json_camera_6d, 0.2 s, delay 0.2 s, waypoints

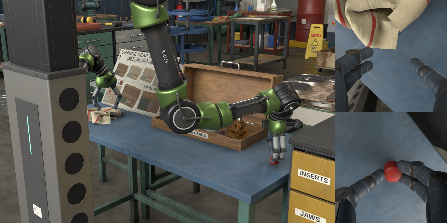R 363 153 1471, 2 96 27, 10 26 -96, 17, tips 0 -17 143, 12 17 146, -12 17 146. L -266 -24 1903, -1 96 29, 99 -3 12, 54, tips 0 36 145, 12 -35 147, -12 -35 147. Base. Camera 600, -1 -96 -29
{"right": {"position": [0.363, 0.153, 1.471], "rotation": [0.995, -0.041, 0.088, 0.096, 0.264, -0.960], "gripper": 0.017, "thumb": [0.000, -0.017, 0.143], "index": [0.012, 0.017, 0.146], "middle": [-0.012, 0.017, 0.146]}, "left": {"position": [-0.266, -0.024, 1.903], "rotation": [-0.121, -0.284, 0.951, 0.993, -0.029, 0.118], "gripper": 0.054, "thumb": [0.000, 0.036, 0.145], "index": [0.012, -0.035, 0.147], "middle": [-0.012, -0.035, 0.147]}, "base": [0.000, 0.000, 0.000]}

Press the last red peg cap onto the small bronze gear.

{"right": {"position": [0.341, 0.073, 1.513], "rotation": [0.995, -0.041, 0.088, 0.096, 0.264, -0.960], "gripper": 0.002, "thumb": [0.000, 0.006, 0.133], "index": [0.012, -0.002, 0.138], "middle": [-0.012, -0.005, 0.137]}, "left": {"position": [-0.266, -0.024, 1.903], "rotation": [-0.114, -0.281, 0.953, 0.993, -0.024, 0.112], "gripper": 0.055, "thumb": [0.000, 0.038, 0.145], "index": [0.012, -0.035, 0.147], "middle": [-0.012, -0.036, 0.147]}, "base": [-0.001, 0.000, 0.000]}
